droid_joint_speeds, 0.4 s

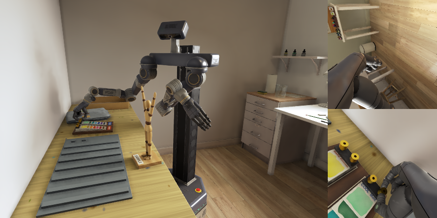R joints 85 49 -70 82 46 -63 0, 484 -507 50, 0 0 -100, 97 -25 0, 3, tips 18 34 106, 19 59 108, 6 45 62, -10 42 56, -22 42 51. L joints -69 45 81 135 -95 -94 -35, 199 341 186, -70 29 -65, -58 -76 29, 96, tips 15 12 123, 21 -106 124, 4 -106 125, -13 -107 122, -28 -104 102. Torso joints 516. Base. Camera 1057 882 533, -70 -66 -27, -69 72 1

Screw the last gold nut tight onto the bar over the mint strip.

[-0.08, -0.11, 0.03, 0.14, -0.57, -0.18, 0.77, 1.00, 0.000, 0.000, 0.000, 0.000, 0.000, 0.000, 0.000, 0.000, 0.000, 0.000, 0.000, 0.000, 0.000, 0.000, 0.000, 0.00, 0.00, 0.00, 0.00, 0.00, 0.00, 0.00, 0.00, 0.000, 0.000, 0.000, 0.000, 0.000, 0.000, 0.000, 0.000, 0.000, 0.000, 0.000, 0.000, 0.000, 0.000, 0.000, 0.000, 0.000, 0.000, 0.000]
